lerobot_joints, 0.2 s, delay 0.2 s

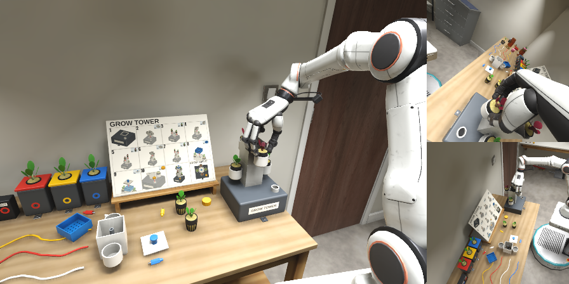R joints 5 19 89 5 101 -144, 571 77 267, 1 0 -100, -16 99 0, 38, tips 21 36 177, 34 95 178, 9 94 178, -14 60 79, -31 60 72. Torso joints 506. Base. Camera -140 394 616, 90 -17 -39, -17 -98 3
{"j1.pos": 5.4, "j2.pos": 18.8, "j3.pos": 89.2, "j4.pos": 4.6, "j5.pos": 101.1, "j6.pos": -143.9, "grip.pos": 28, "thumb_x.pos": 21.4, "thumb_y.pos": 35.8, "thumb_z.pos": 176.5, "index_x.pos": 34.0, "index_y.pos": 95.1, "index_z.pos": 178.3, "middle_x.pos": 9.3, "middle_y.pos": 94.4, "middle_z.pos": 177.7, "ring_x.pos": -14.0, "ring_y.pos": 60.2, "ring_z.pos": 79.4, "little_x.pos": -31.2, "little_y.pos": 60.0, "little_z.pos": 72.2, "t1.pos": 506.2, "forward.pos": 0.0, "left.pos": 0.0, "turn_left.pos": 0.0}

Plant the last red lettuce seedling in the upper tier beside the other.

{"j1.pos": 5.4, "j2.pos": 18.5, "j3.pos": 88.6, "j4.pos": 4.1, "j5.pos": 102.1, "j6.pos": -143.8, "grip.pos": 32, "thumb_x.pos": 21.3, "thumb_y.pos": 33.1, "thumb_z.pos": 176.7, "index_x.pos": 34.2, "index_y.pos": 99.1, "index_z.pos": 178.4, "middle_x.pos": 9.3, "middle_y.pos": 98.2, "middle_z.pos": 177.6, "ring_x.pos": -14.2, "ring_y.pos": 60.5, "ring_z.pos": 79.0, "little_x.pos": -30.6, "little_y.pos": 59.9, "little_z.pos": 72.2, "t1.pos": 506.2, "forward.pos": -0.1, "left.pos": -0.1, "turn_left.pos": 0.0}
